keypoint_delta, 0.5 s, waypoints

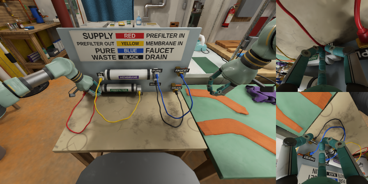R 316 287 335, -15 95 26, -97 -9 -22, 19, tips 0 -35 147, 7 4 147, -7 4 147. L -253 445 490, 37 90 23, -92 32 23, 2, tips 0 17 142, 4 -3 146, -5 -2 147. Base. Head 0 41. Camera 526, 0 66 75, 100 0 0

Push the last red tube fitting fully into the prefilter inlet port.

R500500499496499499504499502t500500500i499500500m501500500 L501501499454516511546484488t500482486i467520459m536519456 B500500500 E500500
